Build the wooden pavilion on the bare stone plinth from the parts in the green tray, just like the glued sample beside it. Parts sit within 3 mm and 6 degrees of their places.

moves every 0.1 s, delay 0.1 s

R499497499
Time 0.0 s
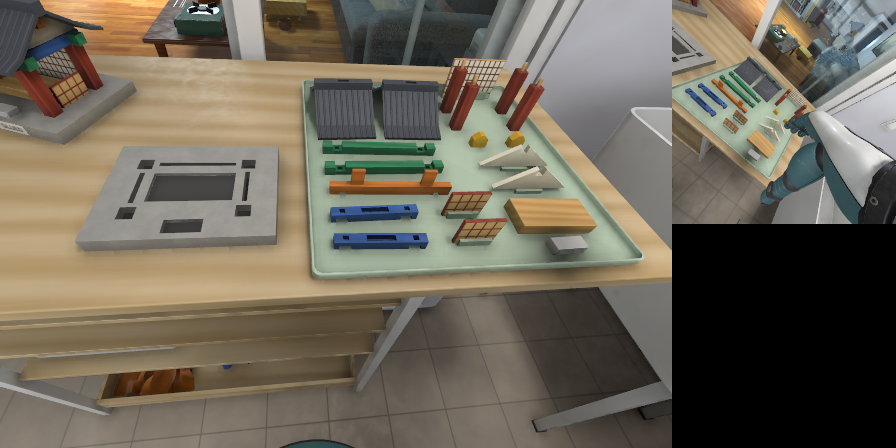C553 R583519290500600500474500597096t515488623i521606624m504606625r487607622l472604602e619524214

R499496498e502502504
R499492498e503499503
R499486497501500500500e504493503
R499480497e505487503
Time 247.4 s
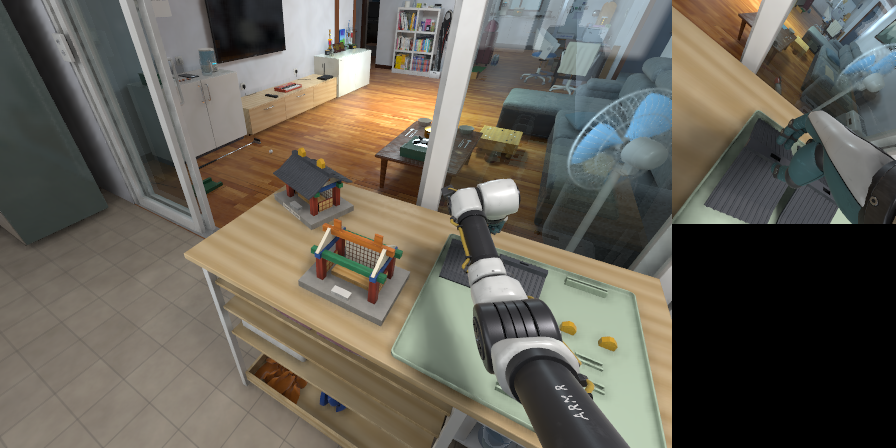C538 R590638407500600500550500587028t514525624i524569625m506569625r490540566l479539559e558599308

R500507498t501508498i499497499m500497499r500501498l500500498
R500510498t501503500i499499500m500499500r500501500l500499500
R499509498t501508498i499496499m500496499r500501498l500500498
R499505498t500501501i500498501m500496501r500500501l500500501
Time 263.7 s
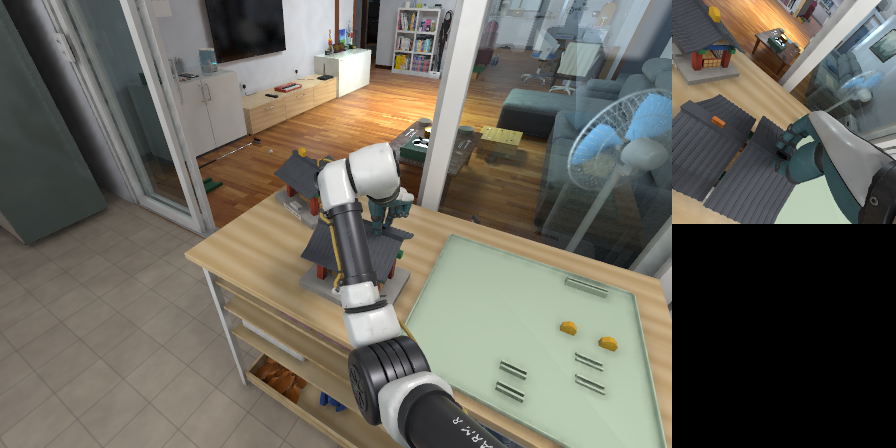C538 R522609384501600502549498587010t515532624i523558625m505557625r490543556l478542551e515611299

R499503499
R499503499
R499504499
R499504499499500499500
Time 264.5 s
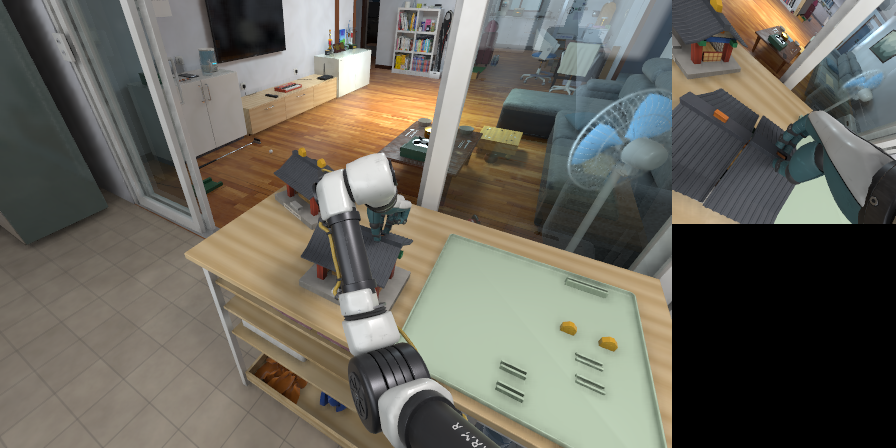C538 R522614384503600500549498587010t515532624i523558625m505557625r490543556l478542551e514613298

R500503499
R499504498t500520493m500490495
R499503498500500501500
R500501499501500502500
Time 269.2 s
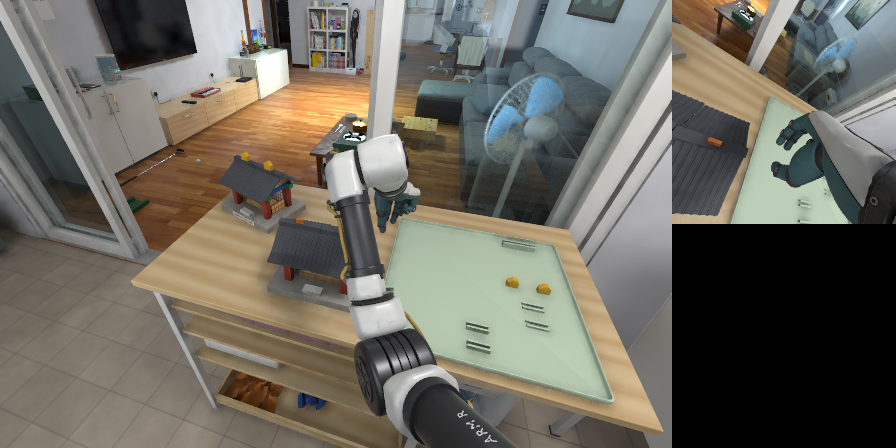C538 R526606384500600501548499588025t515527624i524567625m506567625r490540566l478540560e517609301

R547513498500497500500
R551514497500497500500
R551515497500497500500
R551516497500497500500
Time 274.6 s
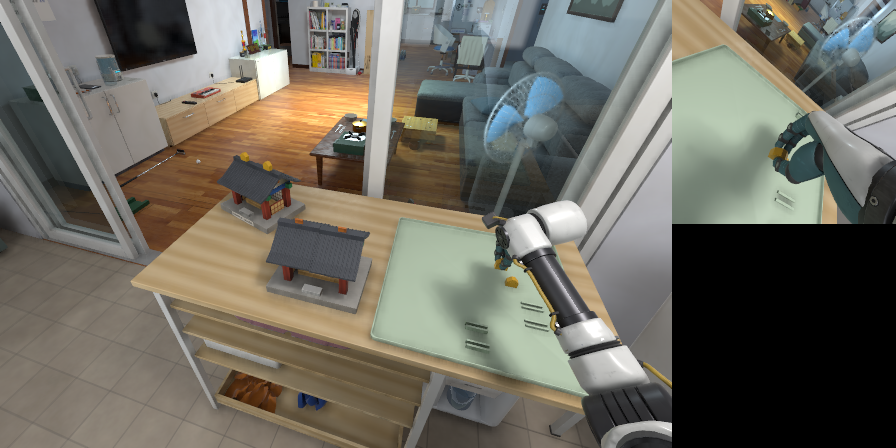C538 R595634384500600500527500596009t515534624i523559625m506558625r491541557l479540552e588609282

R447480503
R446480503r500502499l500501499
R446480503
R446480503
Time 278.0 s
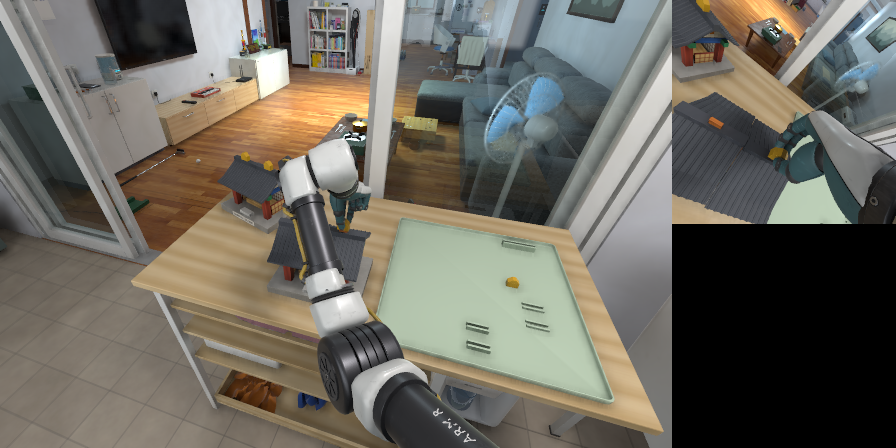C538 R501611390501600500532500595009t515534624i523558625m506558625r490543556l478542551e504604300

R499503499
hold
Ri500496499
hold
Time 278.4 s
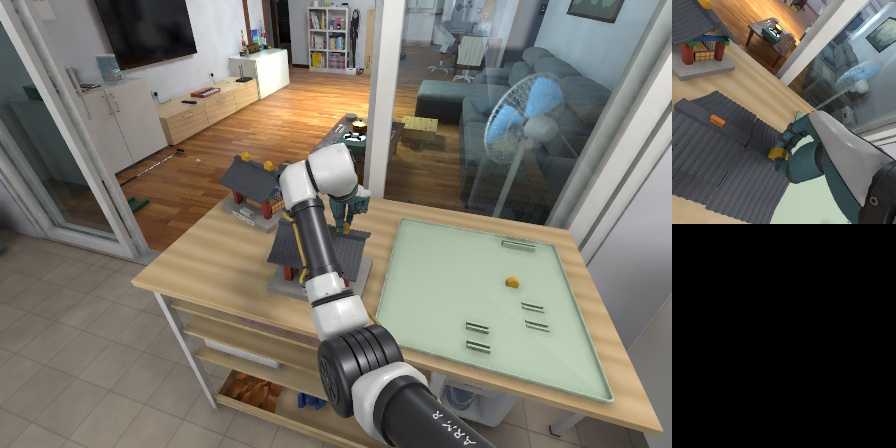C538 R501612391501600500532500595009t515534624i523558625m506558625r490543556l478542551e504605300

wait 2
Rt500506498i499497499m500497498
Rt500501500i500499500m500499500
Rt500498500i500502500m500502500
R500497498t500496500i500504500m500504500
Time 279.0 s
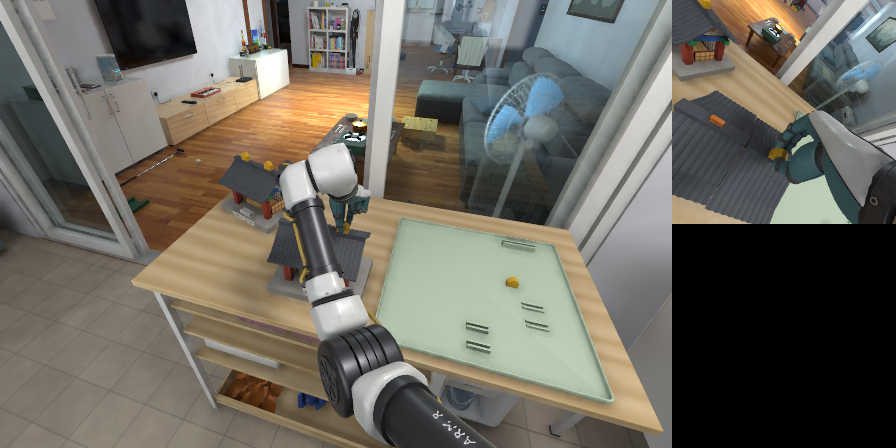C538 R501612391501600500532500595011t515533624i524559625m506559625r490543556l478542551e504605300

R500491498t500495500i500507500m500507500r500499501l500499501
R500483499r500499502
R507475499r500498506l501498505
R517473498r500499504l500499503
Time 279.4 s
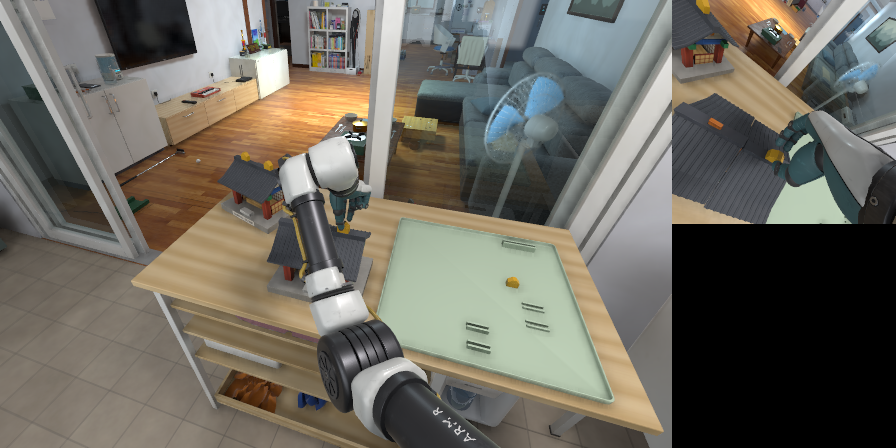C538 R501608390501600500532500595022t514528624i524565625m506565625r490542557l478541552e504603300

R533487497r500498507l501498506
R546506497
R552517497r500499505l501499504
R552517497m500501500
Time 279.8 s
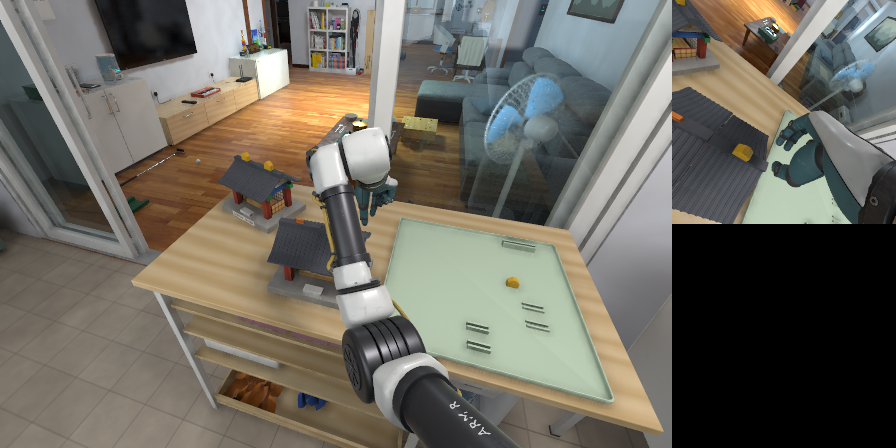C538 R520607390501600500532500595023t514527624i524566625m506566625r490540565l479539558e517607303

R551517497500499500500
R551517497
R551517497
R551517497i500501500
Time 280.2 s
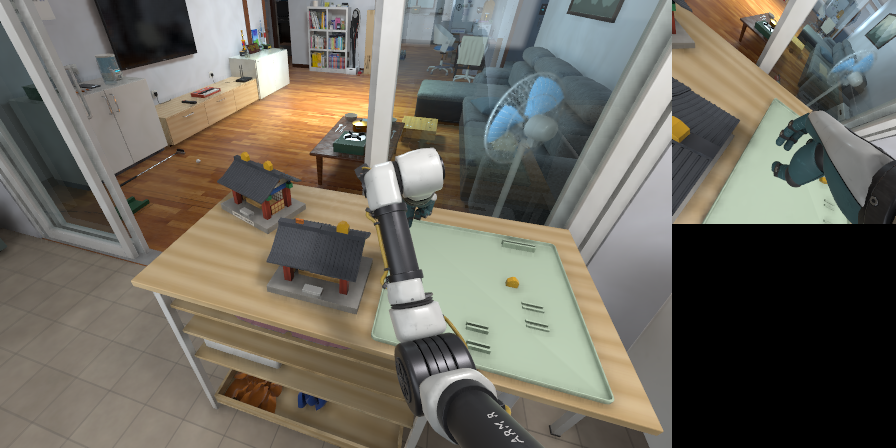C538 R539614389501600500531500595024t514527624i524566625m506567625r490540566l479539559e531612302

R551517497
R552517497
R552517497
R551516497t501499500
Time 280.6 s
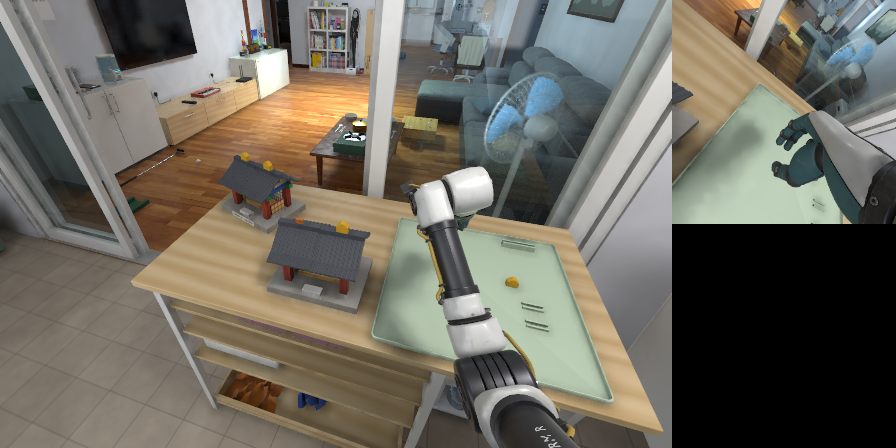C538 R561623388501600500531500595024t514527624i524567625m506567625r490540566l479539559e552616298

R551517497
R551517497501499500500
R552517497
R552517497i500501500m500501500
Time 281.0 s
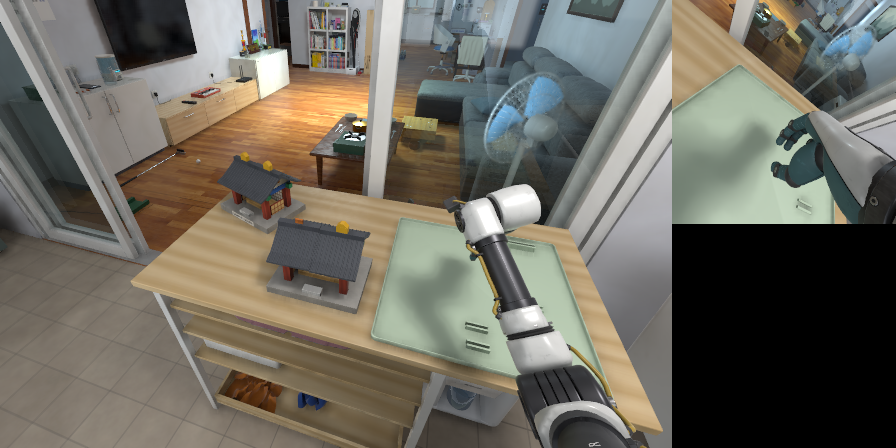C538 R583631388500600500531500595025t515526624i524567625m506567625r490540566l479539559e572614291

R551517497500500500500
R549517497
R544519497
R536522497
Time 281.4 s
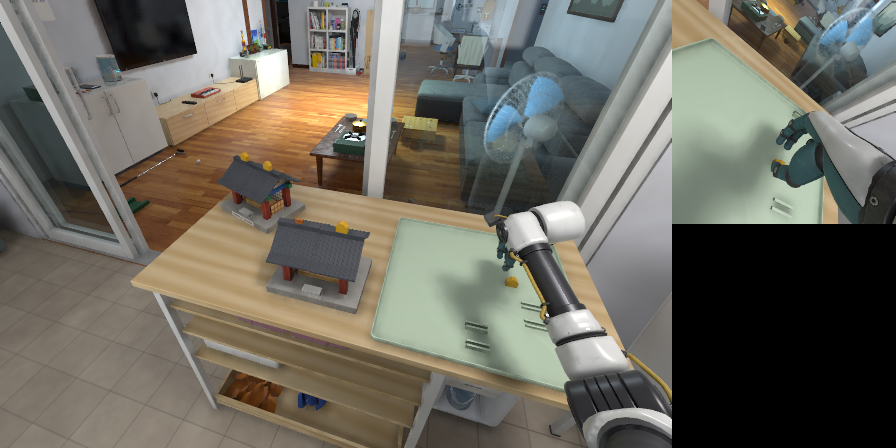C538 R607641387500600500530500595026t515526624i524568625m506568625r490540566l479539559e585608286

R521520498
R507515498
R500508498
hold
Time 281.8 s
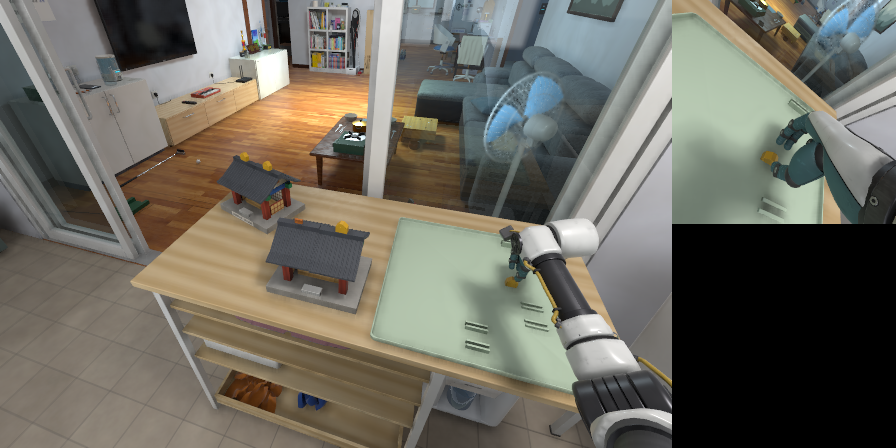C538 R613648386500600500530500595026t515526624i524568625m506568625r490540566l479539559e586607285

hold
hold
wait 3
R499501499i500499500
R499505499500499500500t500501500
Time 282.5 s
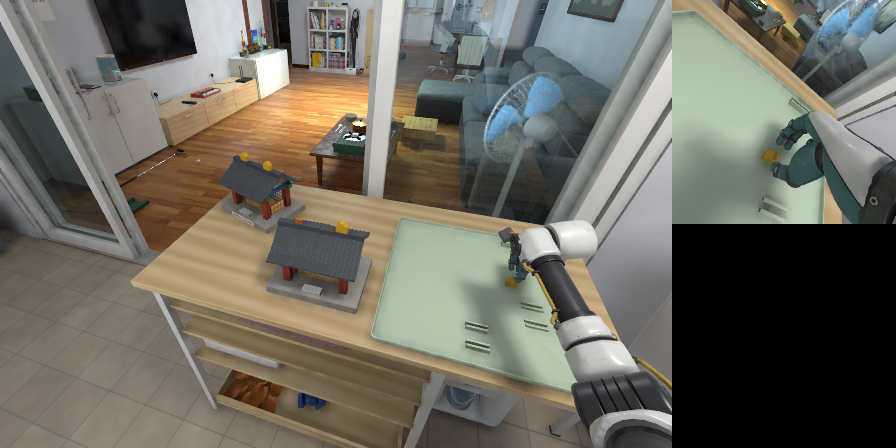C538 R613648387500600500530500595026t515526624i524568625m506568625r490540566l479539559e586608285

R499510499t500505499i499497499m500497499r500500499
R499512499t500502500i500498500m500497500r499500500
R499511499t500503499m500498499r500500499
R499508499t500502500i500497500m500497500r500500501
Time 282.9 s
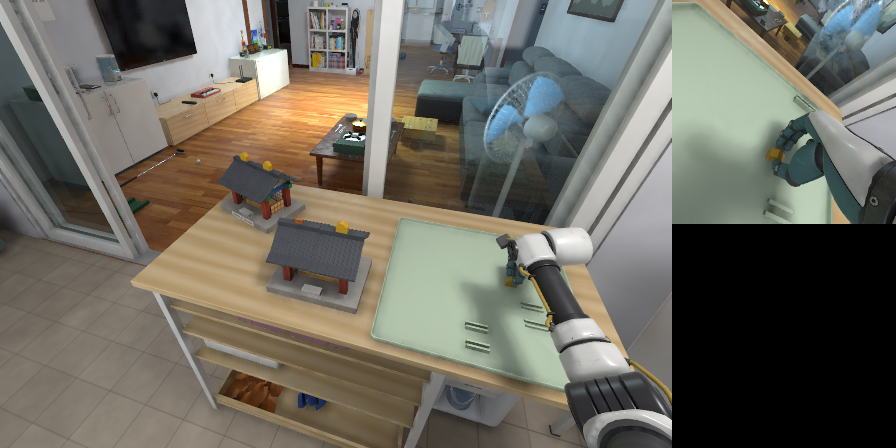C538 R613654387500600500530500596021t515529624i524565625m506565625r490540566l479539559e584609286

R499503498t500503500i500495500m500496500
R499500498
Rt499502500i500496500m500496500
Rt499503500i500495500m500496500
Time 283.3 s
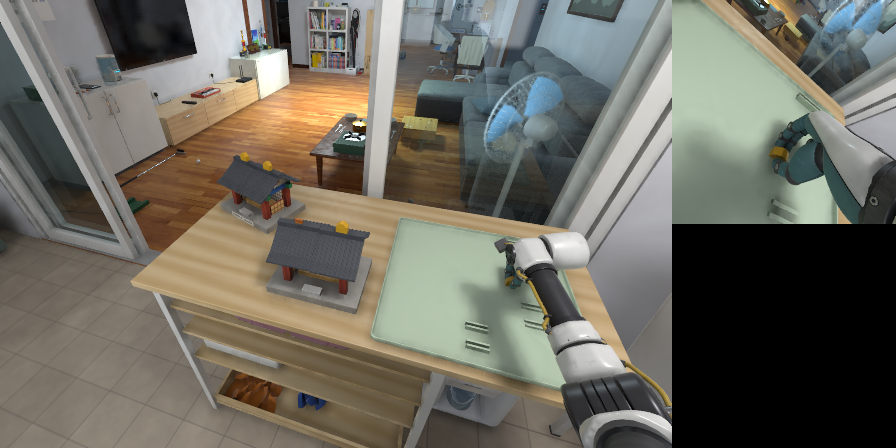C538 R613655387500600500530500596014t516532624i524561625m506562625r490540567l479539559e583610286

Ri500495500m500496500
Rt500498500i500495500m500496500
Rt501503499i499499499m500499499r500500499
Rt501509498i499499499m500498499r500500497l500501498
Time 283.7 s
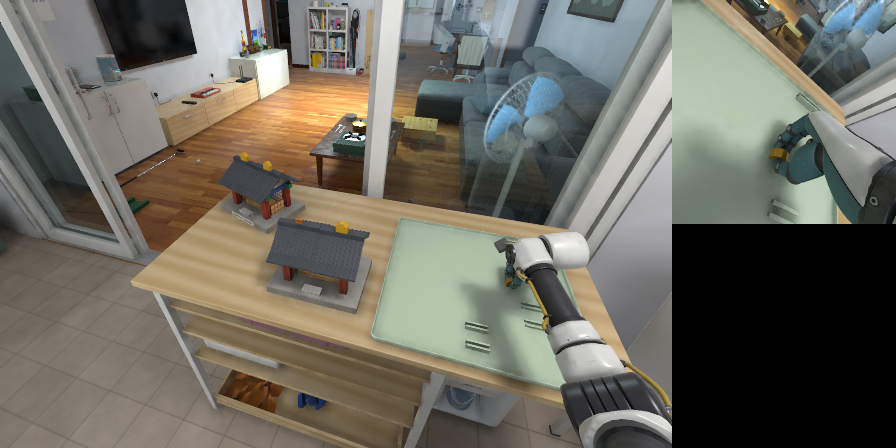C538 R613655387500600500530500596012t515530624i524557626m506558625r490540566l479539559e583610286

Rt502514496i499498498m500498498l501500497
R499491498i499496498m500497498r500500497
R499483499t501510497i499493498m500495498r500500497l501500498
R497470500m500494498r500500497l500500498
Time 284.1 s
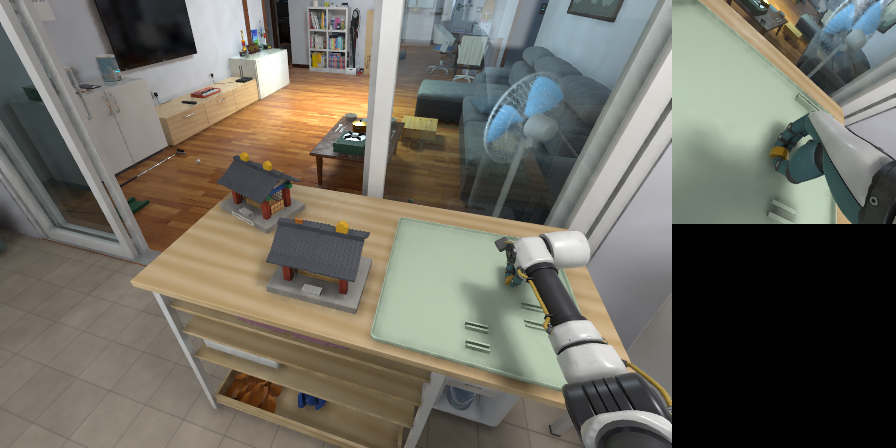C538 R613653387500600500530500595009t515535624i524559625m506559625r490540563l479539556e584609286

R492460501r500500497l500500498
R482456503r500500497l500500498
R472459505
R460467509i499494498r500501497l500501498
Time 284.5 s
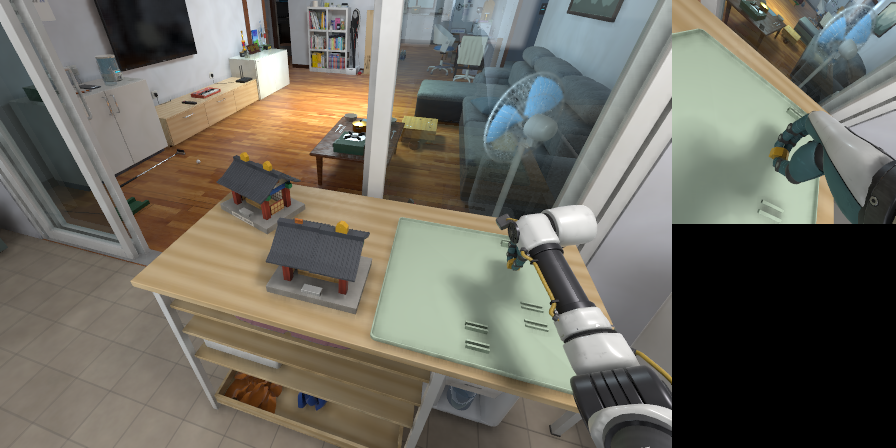C538 R606636389500600500530500595009t515534624i524558625m507559625r490540560l479539554e584607288

R453475511
R448481512
R446482511r499501499l500501499
R446483510
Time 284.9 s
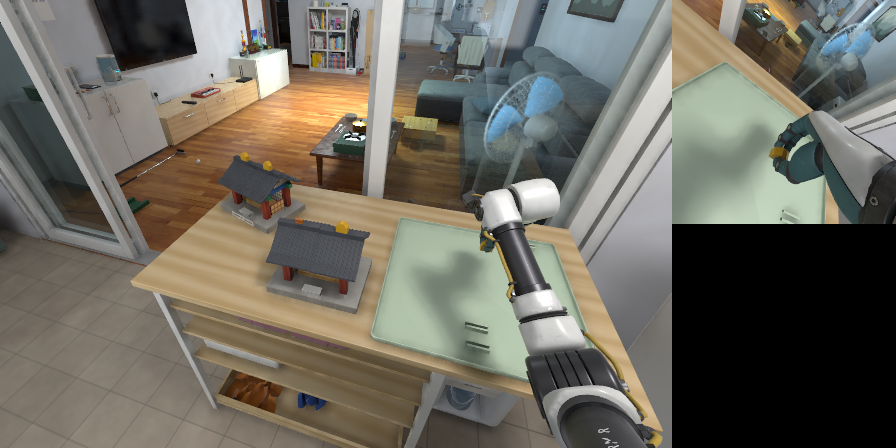C538 R585628394500600500530500595009t515534624i524558625m507559625r490541557l479540552e570609296

R446483509
R447483508m499495498r500501499l500501499
R446483507
R446484506
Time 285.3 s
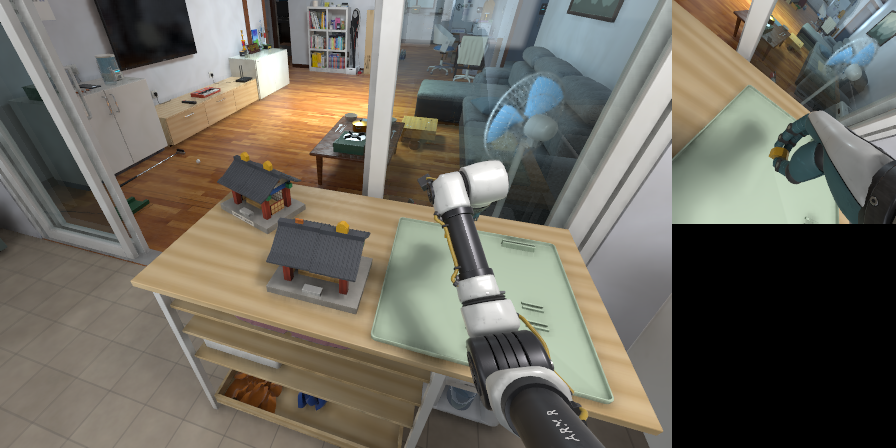C538 R563621398500600500530500595009t515534624i524558625m506559625r490542557l478542551e551609303

R445484504
R445483503
R445483503
R446483502
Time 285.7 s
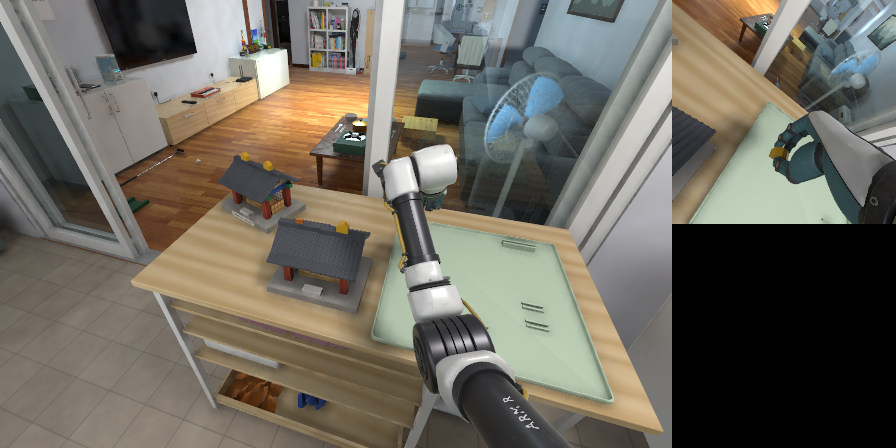C538 R540615400500600500530500595009t515534624i524558625m506559625r490542556l478542551e533606307

R446483501
R446483500
R445483499
R445483498
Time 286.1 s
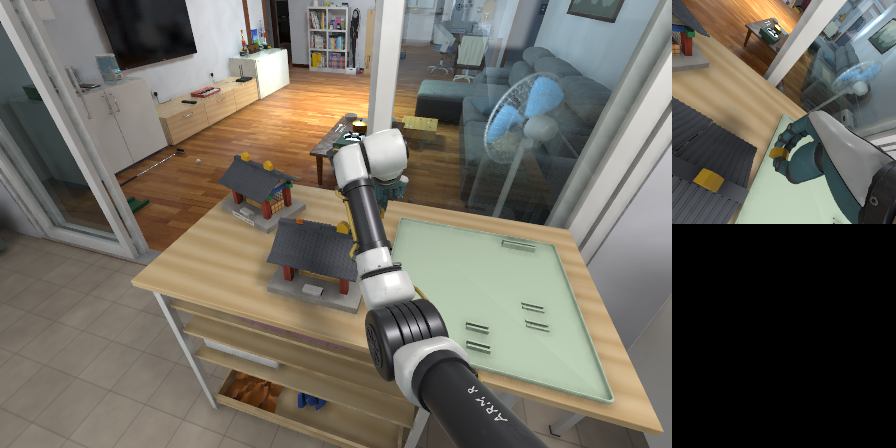C538 R517608401500600500530500595009t515534624i524558625m506559625r490542556l478542551e516599308

R445483498
R446483497
R445484496
R446485494
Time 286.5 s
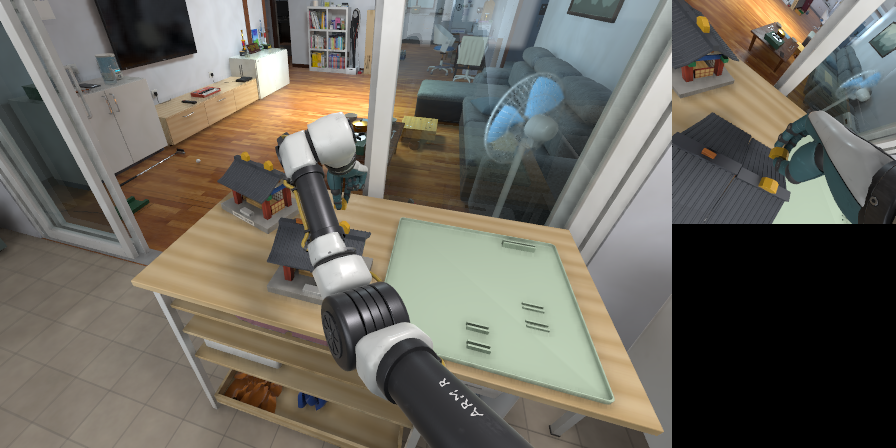C538 R493602400500600500530500595009t515534624i524558625m506559625r490542556l478542551e502589307

R449489494
R460503495
R473517496
R486521497
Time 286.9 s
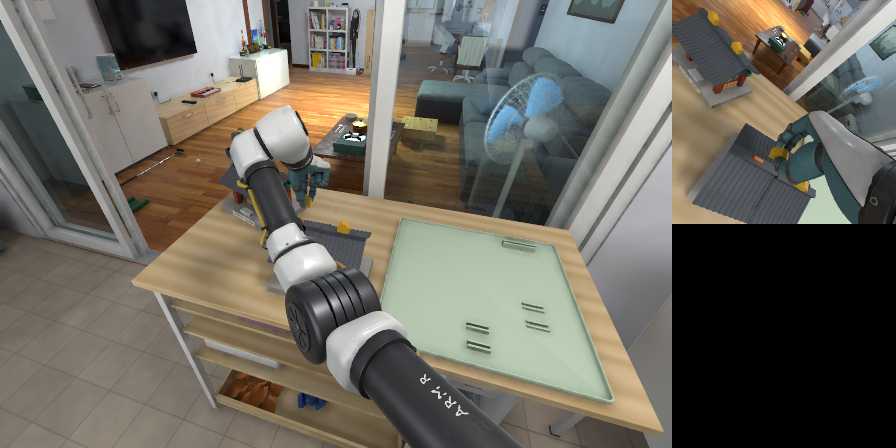C538 R478602399501600500530500595009t515534624i524558625m506559625r490542556l478542551e495583305

R495515499
R500508499
hold
hold
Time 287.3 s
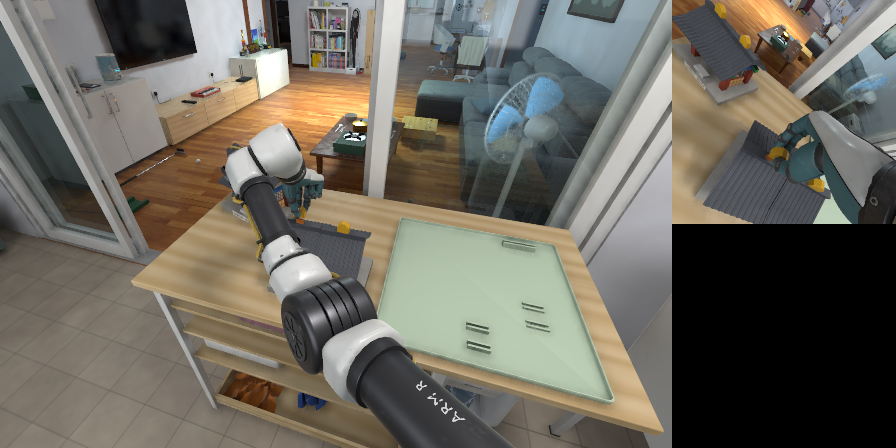C538 R475608399500600500530500595009t515534624i524558625m506559625r490542556l478542551e494585304

R499498498
hold
hold
Rt500510497r500501499
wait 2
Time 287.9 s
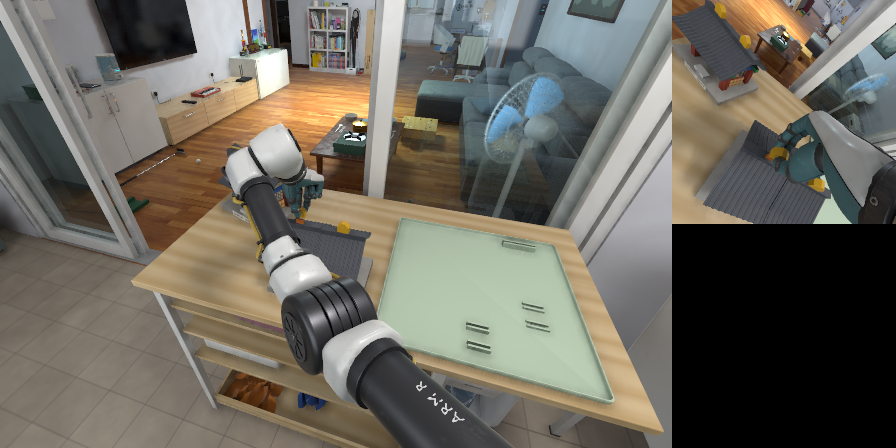C538 R475608399500600500530500596009t515534624i524558625m506559625r490543556l478542551e494585304

hold
R499499499501501498500
R498501499501502498500
R498502498
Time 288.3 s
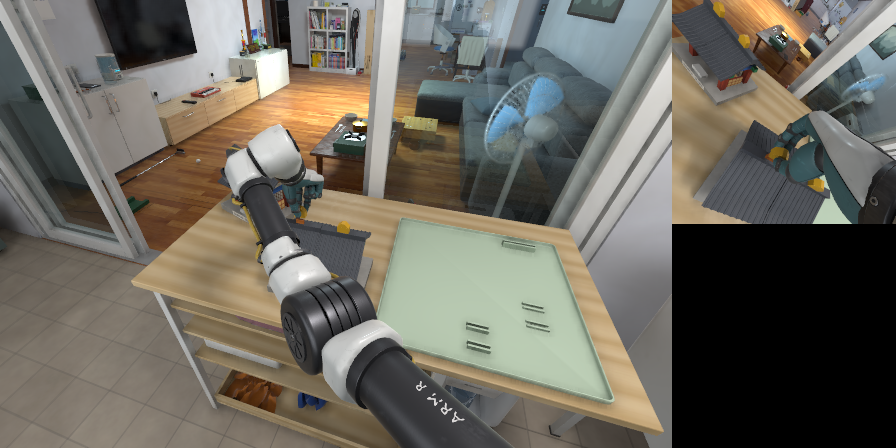C538 R475608399502600500531499595009t515534624i524558625m506559625r490543556l478542551e494585304

R499502498
R499503498
R499504499
R499504499
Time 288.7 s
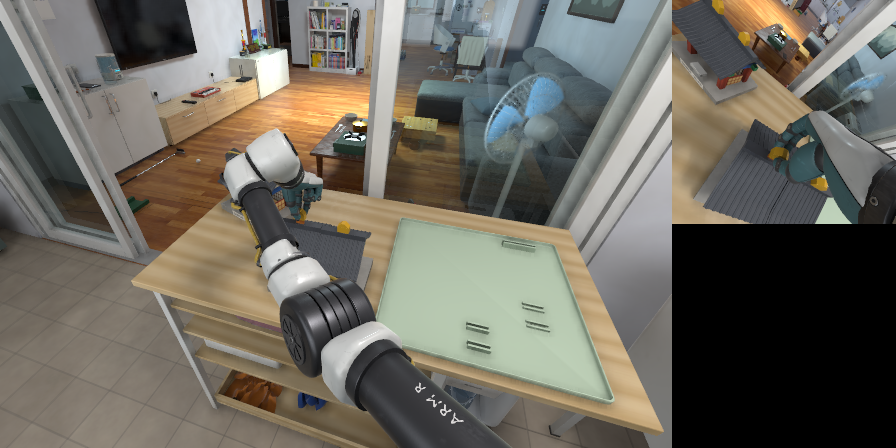C538 R475610399502600501531499595009t515534624i524558625m506559625r490543556l478542551e493586303

R500504498
R500505498
R500504498
hold
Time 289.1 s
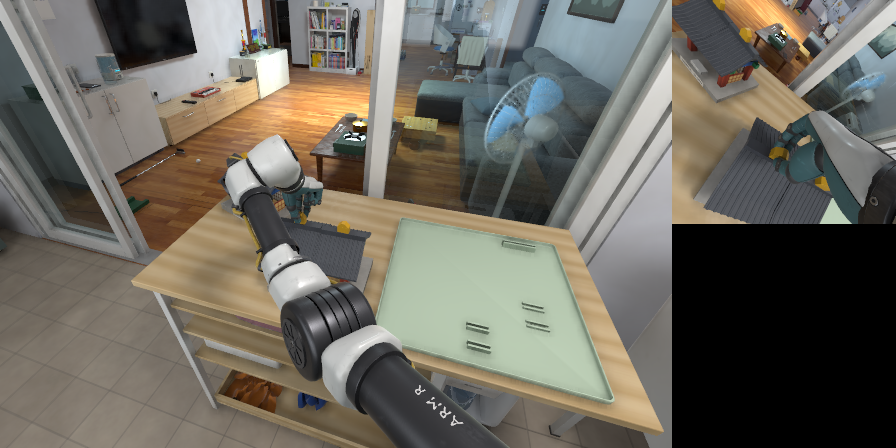C538 R475613399502600501531499595009t515534624i524558625m506559625r490543556l478542551e493587303

hold
R499499499
hold
hold
Rt500508498i499495498
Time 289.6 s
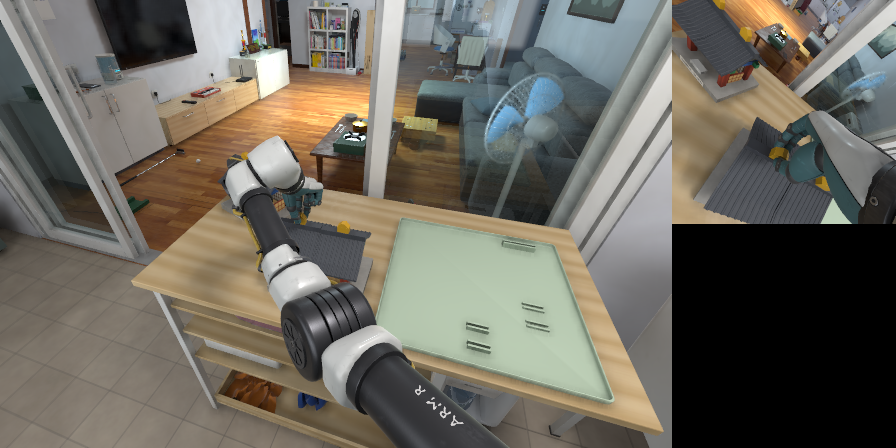C538 R475613399502600501531499595009t515534624i524558625m506559625r490543556l478542551e494587303

R499498498t500503499i500498499m500498499
Rt500499500i500501500m500501500
R499497499t500498500i500503500m500503500
R499492499t500496500i500505500m500505500
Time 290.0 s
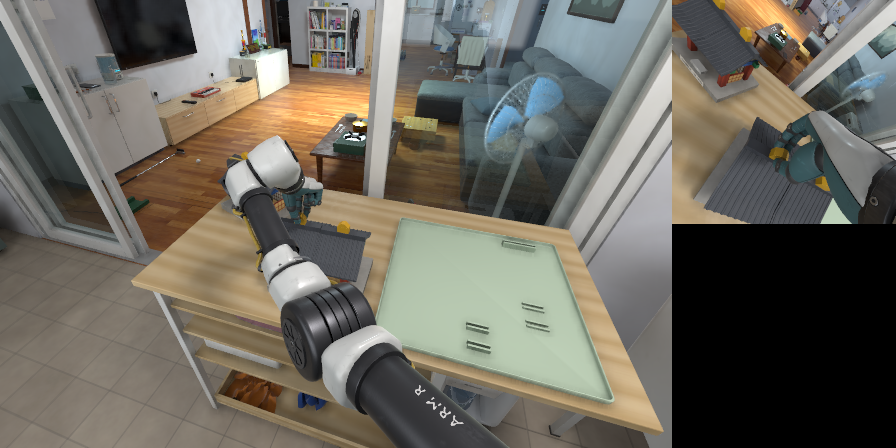C538 R475613399502600501531499595011t514532624i524558625m506559625r490543556l478542551e493587303

R500485498t500499500m500503500r500499501l500499501
R501475497t500496500i500506500m500505500r500499502l500499502
R503467497t501495500i500506500m500506500r500499503l500499503
R508465494i500505500r500499507l501497504
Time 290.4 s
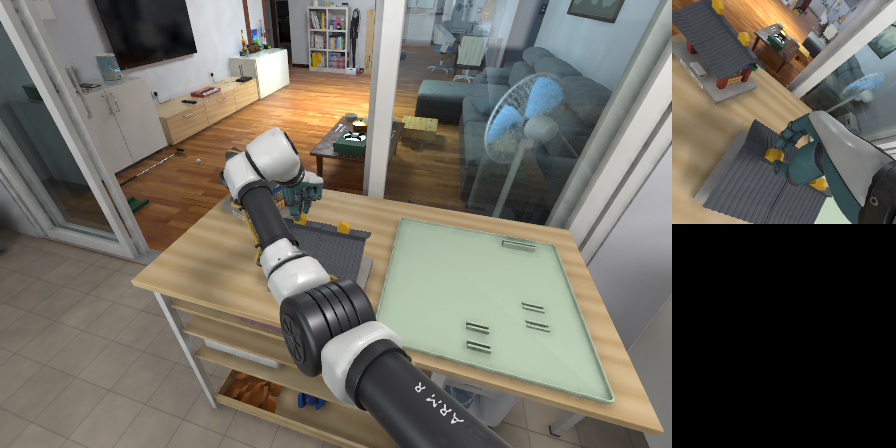C538 R475608398502600500531499595018t514530624i524563625m506564625r490542557l478541552e493585303

R514470490t501495500i500505500m500505500r500499506l501499505
R517476488t500496500i500504500m500504500
R518479488t500494500i500506500m500505500r500500502l500500503
R518480488r500500502l500500502
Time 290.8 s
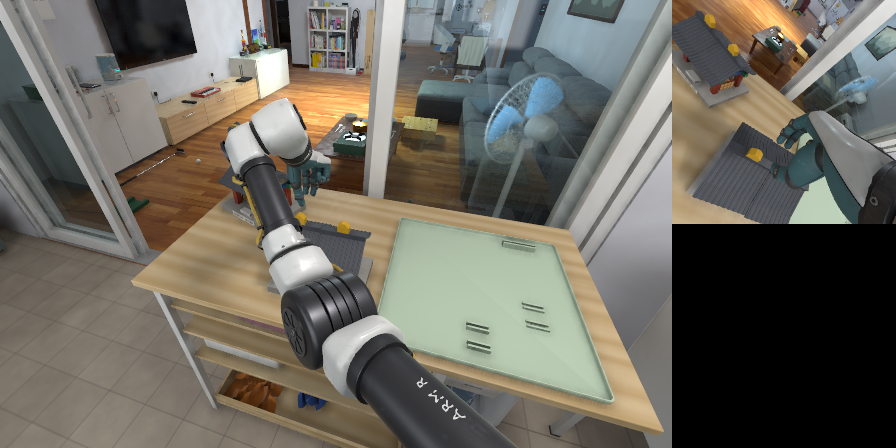C538 R480595396502600501531499595031t515524624i524570625m506570625r490541563l479539557e494584304

R518481488t500494500i500505500m500505500r500500502
R518481488l501500501
R517481489t500496500i500504500m500504500
R514484490
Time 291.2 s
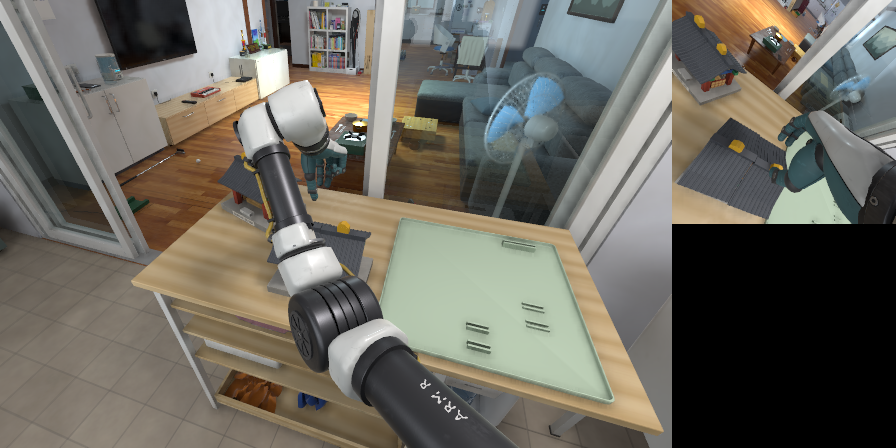C538 R488588391502600501531499595043t515518624i524576625m506576625r490541565l478539559e496586305

R511488492
R505493495
hold
R499498499
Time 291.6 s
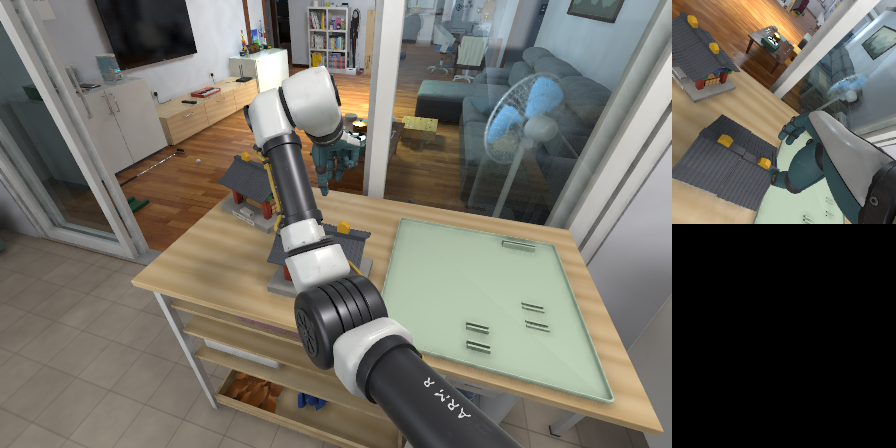C538 R493583388502600501531499595047t515516624i524578625m506578625r490541566l479539559e497586306

hold
hold
hold
hold
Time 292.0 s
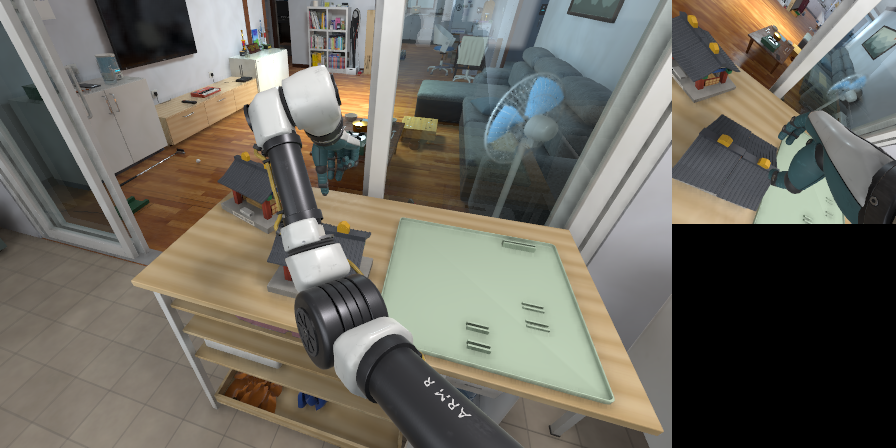C538 R493583388502600500531499595047t515516624i524578625m506578625r490541566l479539559e497586306

hold
hold
hold
hold
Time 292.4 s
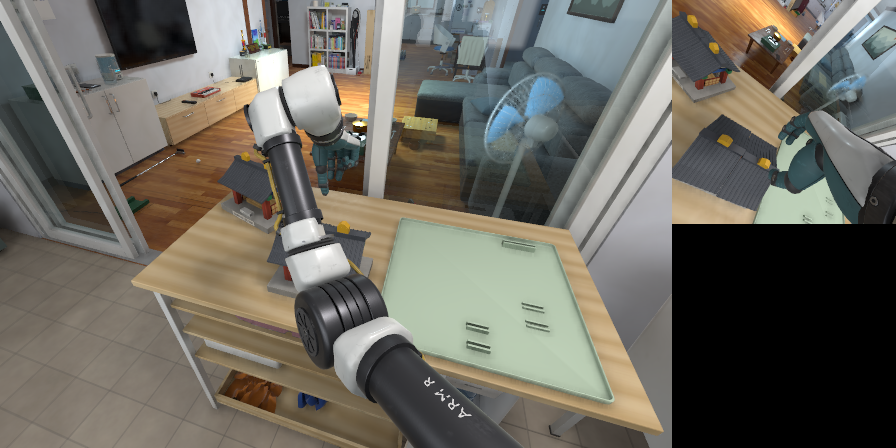C538 R493583388502600501531499595047t515516624i524578625m506578625r490541566l479539559e497586306

done
